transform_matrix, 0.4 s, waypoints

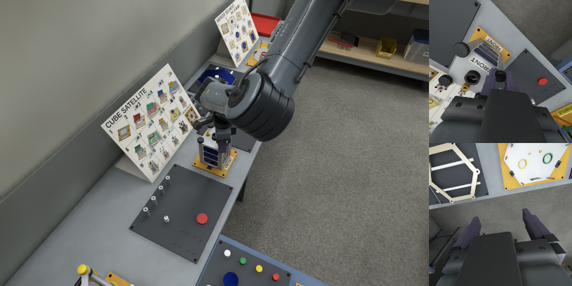R 170 -440 278, 0 0 -100, 0 -100 0, 94. L 246 314 151, 0 0 -100, -48 88 0, 24. Base. Camera 21 858 862, 27 -59 -76, -90 -43 0
right matrix: 1.000 0.001 0.001 0.170 0.001 -1.000 0.001 -0.440 0.001 -0.001 -1.000 0.278; gripper: 0.094
left matrix: -0.879 -0.477 -0.003 0.246 -0.477 0.879 0.000 0.314 0.002 0.001 -1.000 0.151; gripper: 0.024
base: 0.000 0.000 0.000

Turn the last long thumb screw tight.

left matrix: -0.936 0.353 -0.004 0.246 0.353 0.936 0.003 0.315 0.005 0.001 -1.000 0.151; gripper: 0.000
